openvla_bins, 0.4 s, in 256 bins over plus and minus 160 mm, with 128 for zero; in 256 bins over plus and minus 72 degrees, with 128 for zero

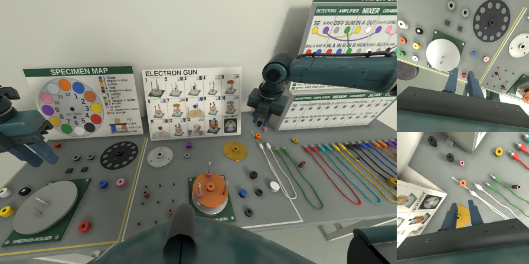R 237 -42 534, 13 60 79, 81 39 -43, 26. L -368 66 333, 0 74 68, 97 -16 18, 23. Base. Camera 464, 0 -74 -68

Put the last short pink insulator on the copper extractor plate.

179 120 184 134 144 136 68 128 128 128 128 128 128 53 128 128 128
